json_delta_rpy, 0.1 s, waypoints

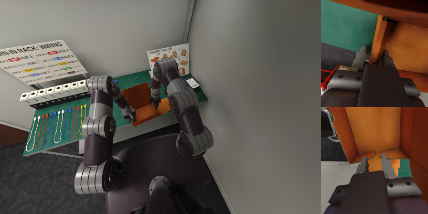R 465 -127 878, -11 10 -99, 98 16 -9, 37. L 432 89 830, 0 -1 -100, 15 -99 1, 44. Base. Camera 5 -21 1655, 48 -16 -86, -32 -95 0

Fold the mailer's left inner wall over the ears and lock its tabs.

{"right": {"position": {"x": 0.1, "y": 0.6, "z": -4.9}, "rotation": {"roll": 0.4, "pitch": -0.3, "yaw": -0.3}, "grip": 0.41}, "left": {"position": {"x": -0.4, "y": 4.1, "z": -0.7}, "rotation": {"roll": 0.1, "pitch": 0.1, "yaw": 0.0}, "grip": 0.00}, "base": {"forward": 0.0, "left": -0.1, "turn_left": 0.0}}
